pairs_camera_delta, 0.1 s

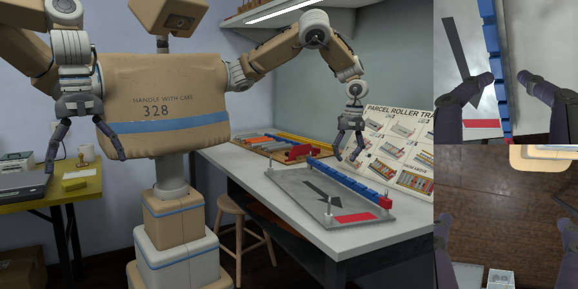R -281 36 642, 3 97 25, 87 -15 46, 126, tips 0 -74 146, 0 74 147. L 454 46 1033, -5 97 23, 99 2 14, 28, tips 0 22 146, 0 -22 146. Base. Camera 428, -3 -97 -24

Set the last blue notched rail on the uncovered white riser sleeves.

R: position x=+0 y=+0 z=+0 index index_x=+0 index_y=+0 index_z=+0 | L: position x=+27 y=-17 z=+16 rotation rx=+0.5 ry=+6.2 rz=+0.1 grip=+1 thumb thumb_x=+0 thumb_y=+0 thumb_z=+0 index index_x=+0 index_y=+0 index_z=+0 | base forward=+0 left=+0 turn_left=+0.0
